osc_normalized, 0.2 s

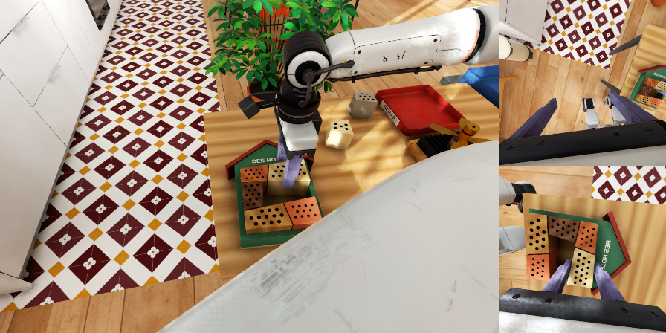R 362 -293 828, -1 0 -100, 89 -46 -1, 56. L 461 158 1112, 0 0 -100, 0 -100 0, 128. Base. Head -34 52. Camera 132 -42 1269, 51 -35 -79, -56 -83 0

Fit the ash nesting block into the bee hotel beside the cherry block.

[0.000, 0.000, 0.000, 0.000, 0.000, 0.000, -0.20, 0.000, 0.000, 0.000, 0.000, 0.000, 0.000, -1.00, 0.000, 0.000, 0.000, 0.000, 0.000]
